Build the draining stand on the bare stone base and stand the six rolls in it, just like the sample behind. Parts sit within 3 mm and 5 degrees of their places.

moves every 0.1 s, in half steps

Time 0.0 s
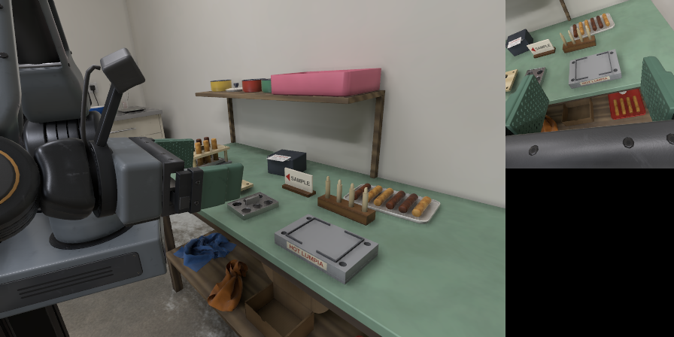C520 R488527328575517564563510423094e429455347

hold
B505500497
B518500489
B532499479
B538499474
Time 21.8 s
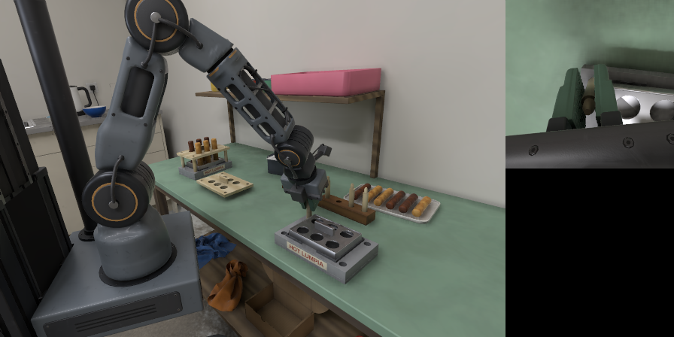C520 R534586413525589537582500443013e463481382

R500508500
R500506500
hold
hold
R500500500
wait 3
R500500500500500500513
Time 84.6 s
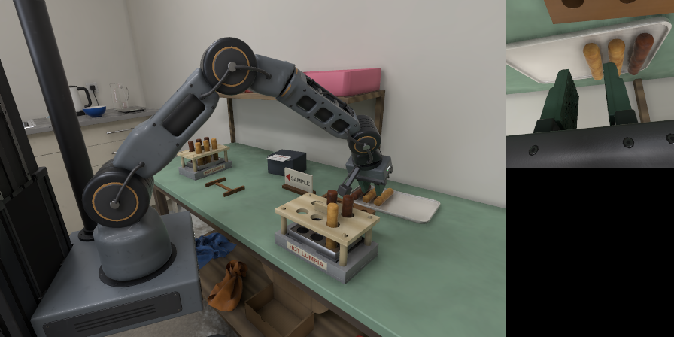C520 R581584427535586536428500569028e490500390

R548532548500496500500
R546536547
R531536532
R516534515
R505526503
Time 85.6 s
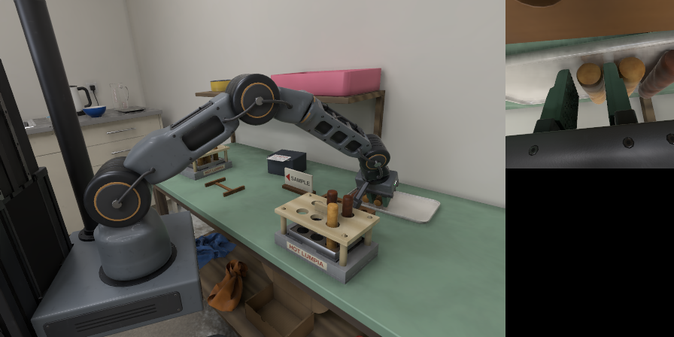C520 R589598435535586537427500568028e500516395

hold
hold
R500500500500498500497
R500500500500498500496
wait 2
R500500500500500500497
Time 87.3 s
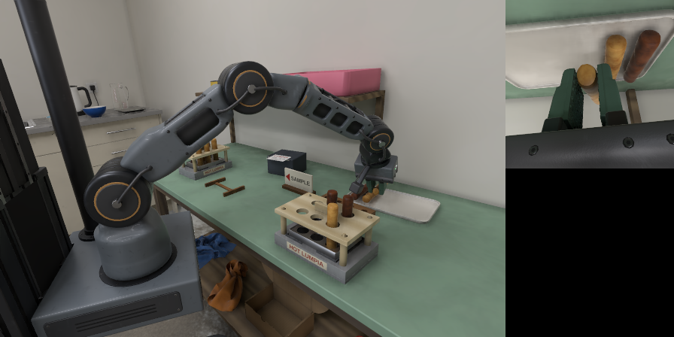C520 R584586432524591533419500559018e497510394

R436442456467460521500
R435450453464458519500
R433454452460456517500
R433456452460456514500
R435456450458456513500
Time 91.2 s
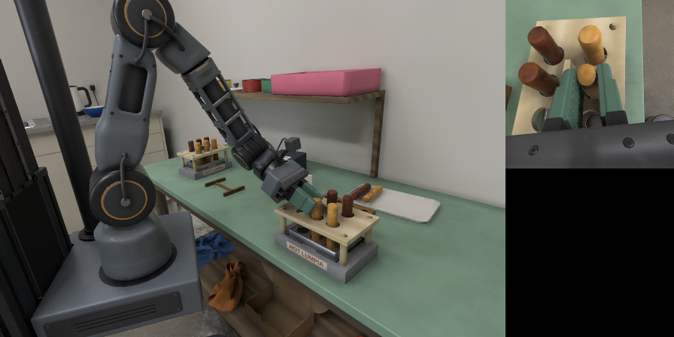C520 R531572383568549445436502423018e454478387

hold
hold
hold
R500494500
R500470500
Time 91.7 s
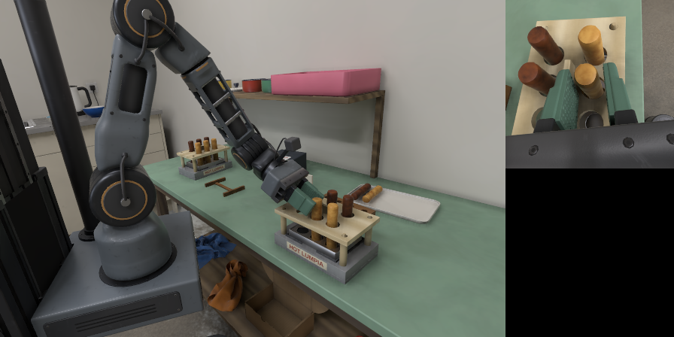C520 R531571383567549445436502423028e454478387

R502444501
R506434506504506505500
R511438512510516511500
R520464525519528519500
R526492534525536524500
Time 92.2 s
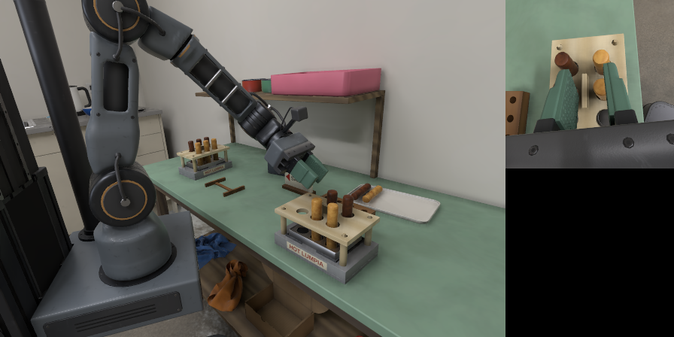C520 R533557386557558442428502431028e447476383

R532514540531542525500
R530524541535544523500
R531528544537544520500
R533530545538544518500
R534530546541544515500
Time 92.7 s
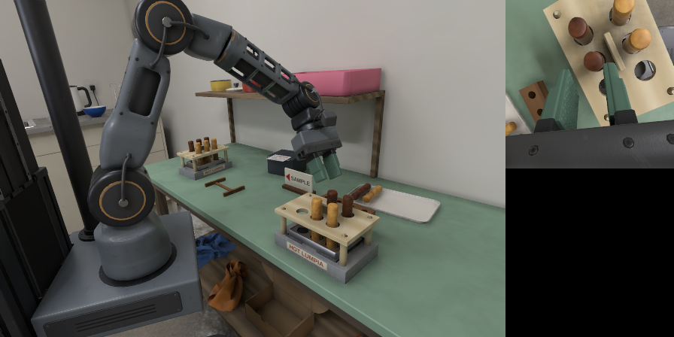C520 R542563398519585451406502466028e464482390

R534530546541544510500
R534530546543544507500
R536530547543544504500
R538528548543544499500
R540528548543544497500
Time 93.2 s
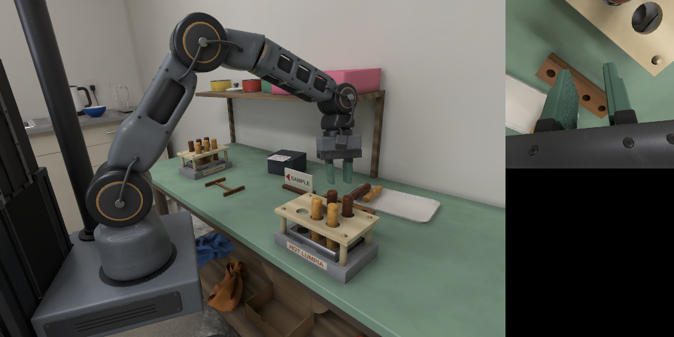C520 R552571411500599484400501507028e477490392

R542528546543544492500
R542528546543544490500
R543526547540546486500
R545526544540546483500
R545526541539544477500
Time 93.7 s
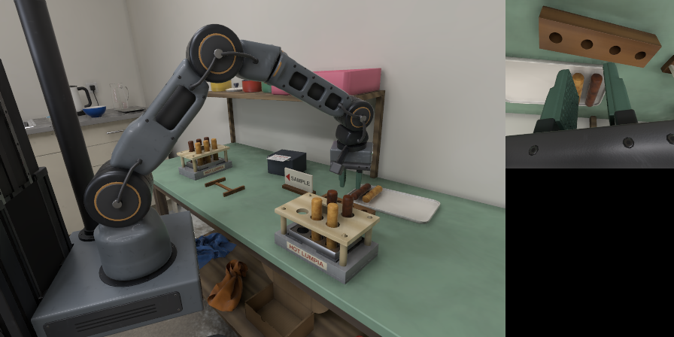C520 R563578423511597521412500547028e484495391

R543526537535542475500
R534522532529536478500
R526516522521528483500
R514508511512516489500
hold
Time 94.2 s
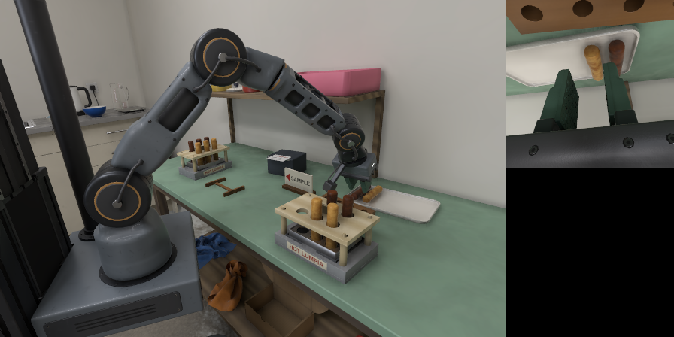C520 R572583430535586536429500570028e485496391

hold
R498500499
R502504504
R524514525500498500500
R546526547500496500500
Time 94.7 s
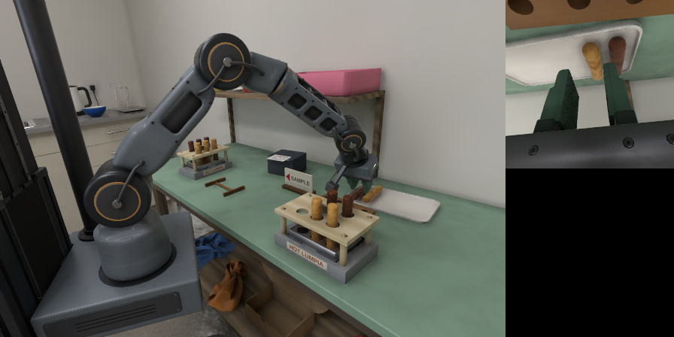C520 R575585434535586537428500569028e487498392

R550540552
R541546543500498500500
R524542525
R509534508
R501524498
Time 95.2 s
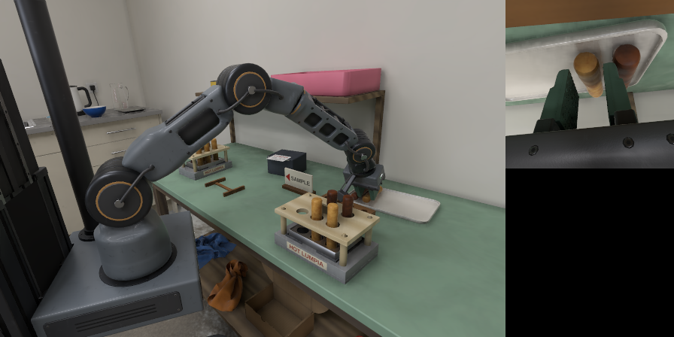C520 R583596442535586537427500568028e496511398

R501522498
hold
R500504500
hold
hold
R500500500500500500497
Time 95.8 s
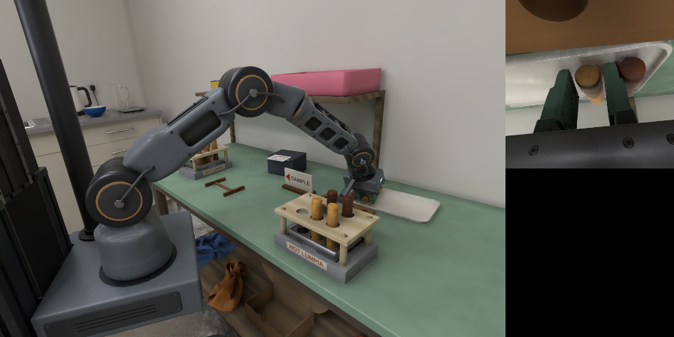C520 R583598442535586537427500568028e497512398

R498500499500500500496
hold
hold
R500500500500500500497
hold
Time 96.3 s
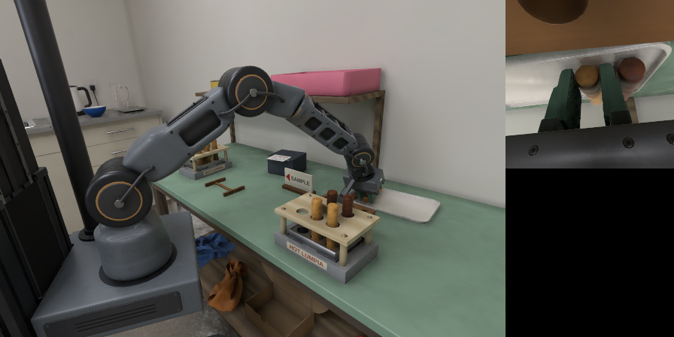C520 R583598442535586537427500568022e496512398

R500496500
R498476499499498502497
R493452496495496504500
R476436482486486510500
R457430467476474518497
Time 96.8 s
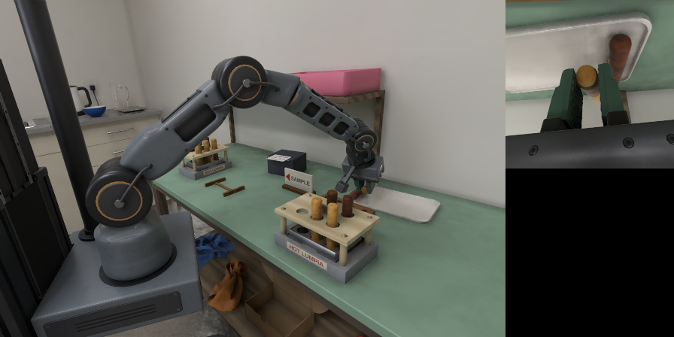C520 R579588439527590533422501563020e494508397

R444434454468466524500
R438442448462464525500
R438450445459462523500
R436452444455462521500
R436452444453460517500
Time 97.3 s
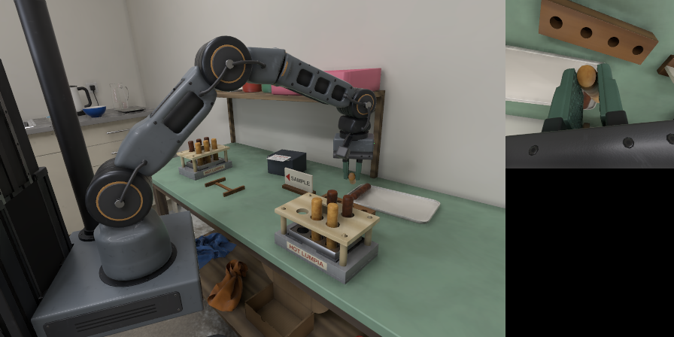C520 R562573425502600502406501533018e487499395

R438452445452460514500
R441452445452462512500
R442454443452462507500
R441454445452460504500
R442452446451462502500
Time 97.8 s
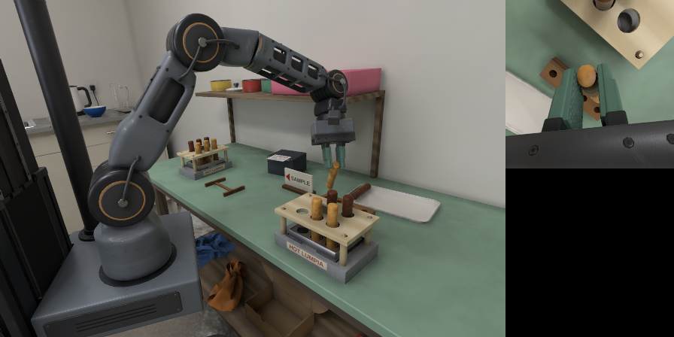C520 R547560410502591459400501498018e475489395

R444454447452462497500
R442458446452462493500
R441462447452460490500
R442468450453462488500
R445480457458464487500
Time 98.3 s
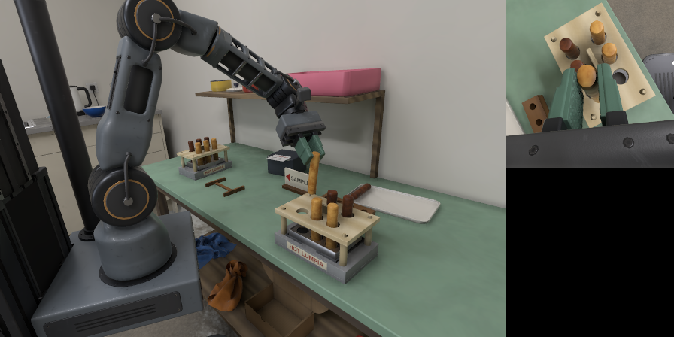C520 R531550396529565429407502463018e456479390

R450494463464468486500
R465516473476478489500
R479534484485488493500
R492528495
hold
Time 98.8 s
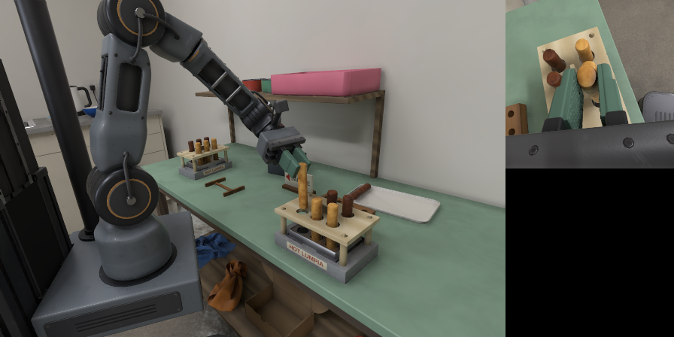C520 R525554391544550425414501450018e449477388

hold
hold
R500518500503500502500
R500536500505500503500
R500548500
R500552500502500501500
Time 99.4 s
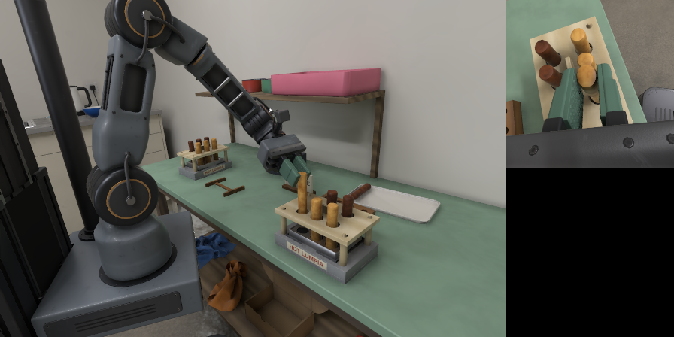C520 R525561391543552426413501450018e453478390

R500552500
R500546500
R500534500
R500520500
R500510500
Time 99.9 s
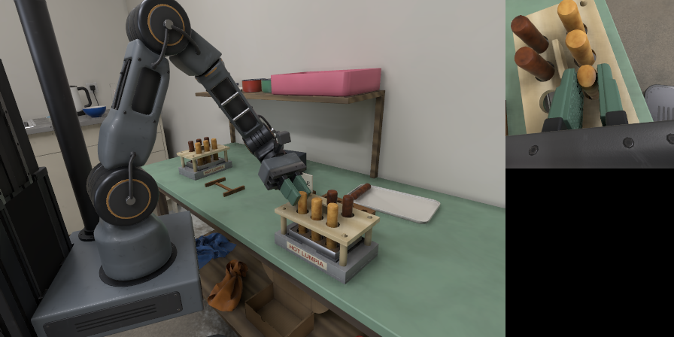C520 R525571391543553427413501450018e459481394

hold
R500500500
hold
R500500500500500500510
hold
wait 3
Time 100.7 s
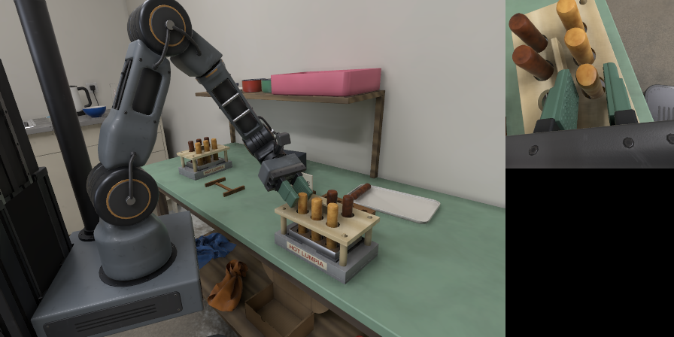C520 R525572391543552427413501450028e459482395

hold
R500496500
R500470500
R502444501
R506434506505506503500
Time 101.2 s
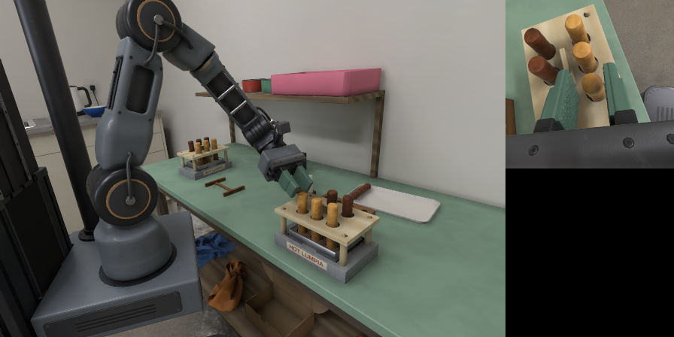C520 R525564391543553427413501450028e455480392

R513442516512512508500
R525470528524522511500
R533502538533530515500
R540526548540536516500
R543536554545538512500
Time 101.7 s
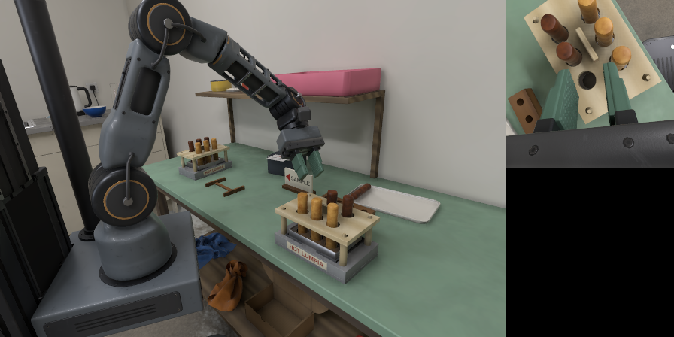C520 R533562401517576438403501474028e460481393

R545540556547538509500
R545542556546540506500
R547544557546540503500
R547544557548540500500
R549542556548540496500
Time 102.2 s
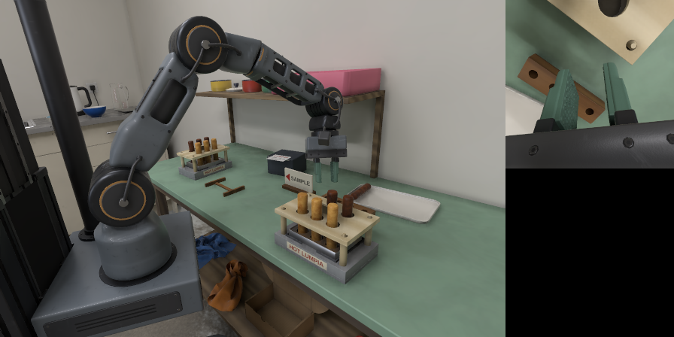C520 R546573416497597474401500511028e476490396

R549540556546540492500
R551542557546540487500
R553542558546540484500
R554540557545540482500
R554538557543540478500
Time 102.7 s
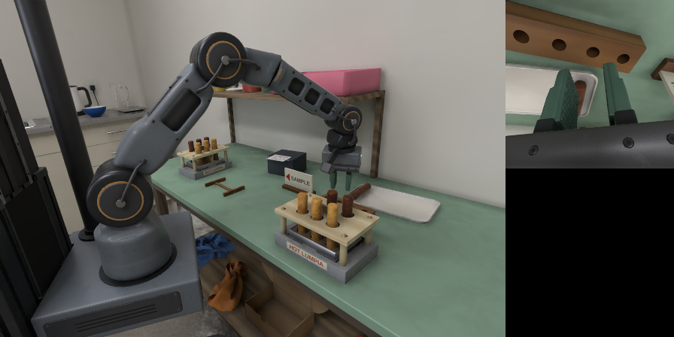C520 R560584432508598516411500546028e484497396

R555538555541540474500
R554536552538538475500
R547530542531532477500
R534522529522524481500
R516512515510514488500
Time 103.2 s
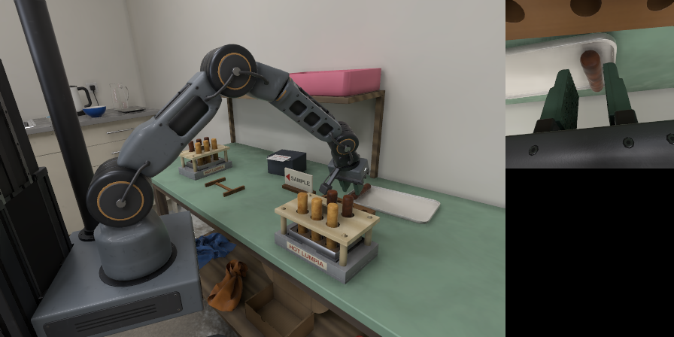C520 R572591443534587536428500569028e489502398

hold
R499500502501500498500
hold
R500502500
R502500501
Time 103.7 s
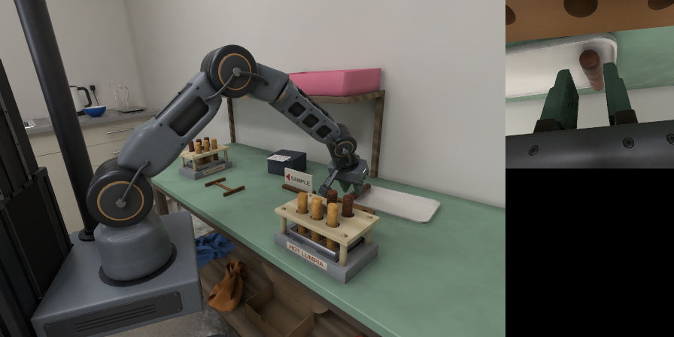C520 R572592444535586536428500570028e489502398

R512498515500502500500
R521500526
R517514521
R507526507
R502530501
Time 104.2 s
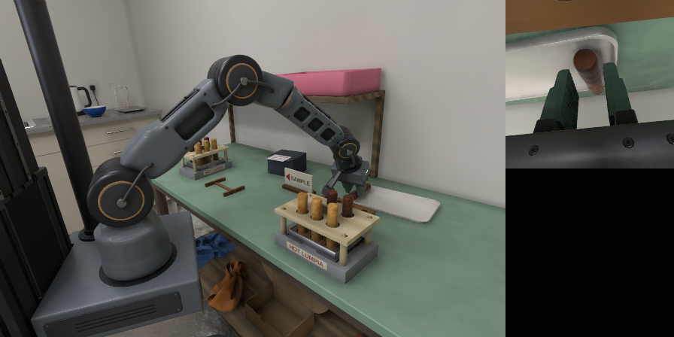C520 R576595448536586536429500570028e492507401

R502526501
R500516500
hold
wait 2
R500500500500500500497
hold
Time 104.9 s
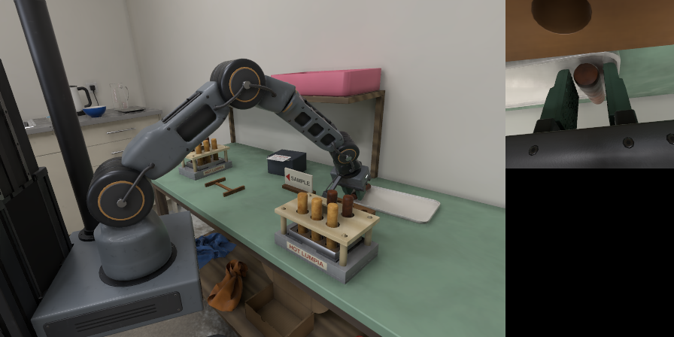C520 R576598448536586536429500570028e493509401

hold
R500500500500500500497
hold
R500500500500500500497
hold
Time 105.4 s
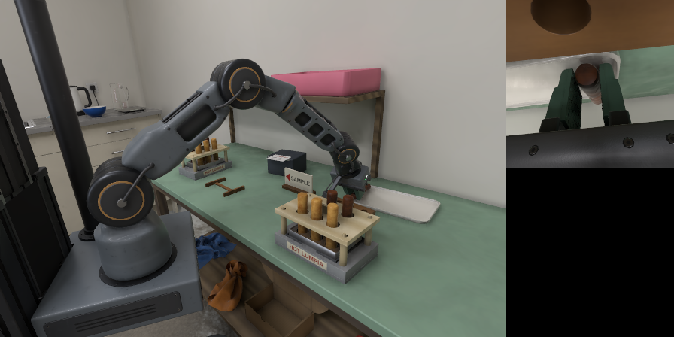C520 R576598448536586536429500570021e493509401

hold
R500500500500500500497
hold
R500496500
R498476499499498502500
R493452496497494505500
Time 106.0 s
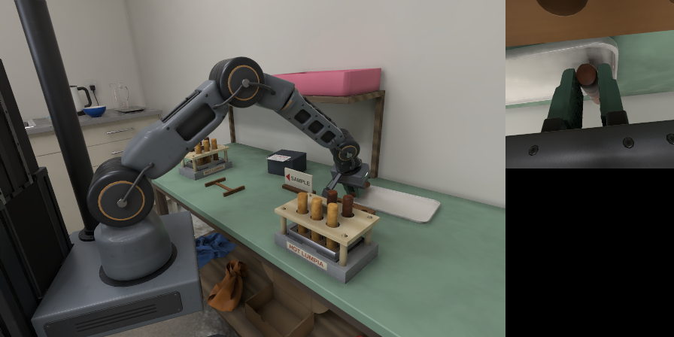C520 R575594448534587536428500570019e492508401

R480436482488484511500
R467434467475474520500
R456440457468466524500
R452450452462462525500
R452456450459462523500
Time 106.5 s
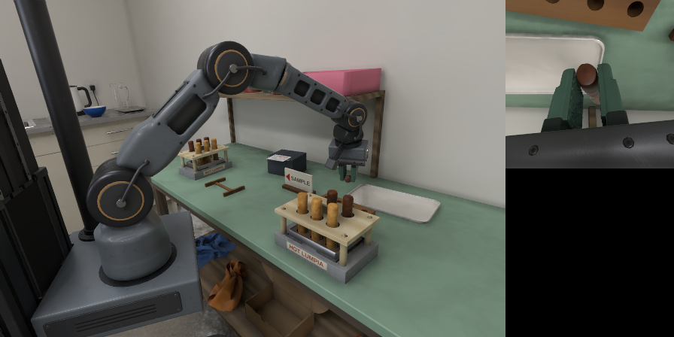C520 R565579438510598517412500548019e487501398

R452458450455462521500
R452458450455460518500
R454458449454460516500
R456458447452460512500
R457458448452460507500
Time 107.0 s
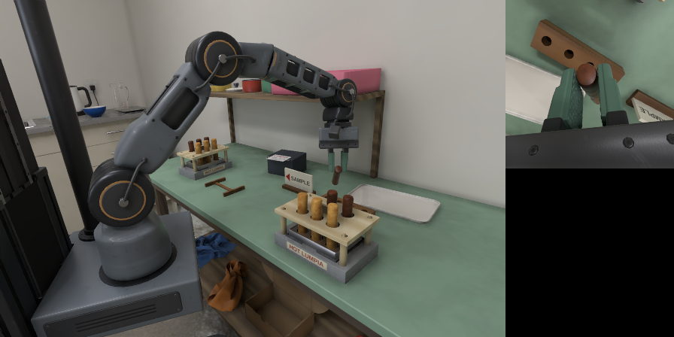C520 R553568424498597475401501513019e482496399

R457458448452460504500
R460456448451462502500
R462456449452462497500
R462456449453460496500
R462458452453460491500
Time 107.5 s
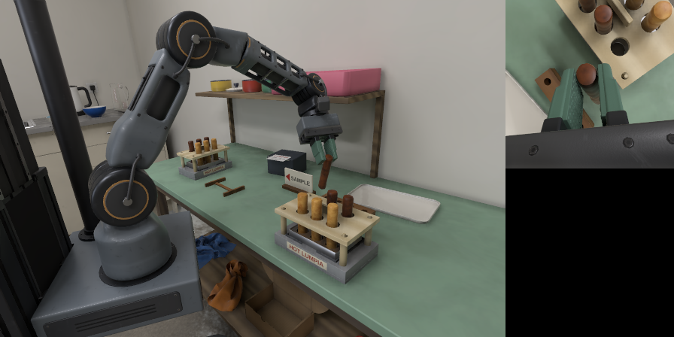C520 R542556410515577439403501477019e470487398

R463460454454460487500
R466468457458464484500
R472482463464468486500
R480508475476478489500
R487528487485486493500
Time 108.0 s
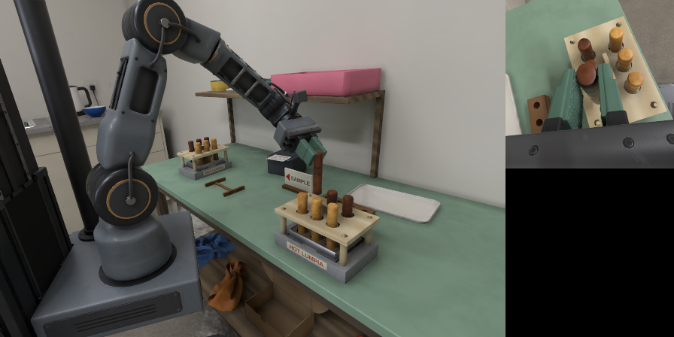C520 R535552400543552426413502451019e457481394

R494524494
hold
hold
hold
R501516498498500499500
R501532498
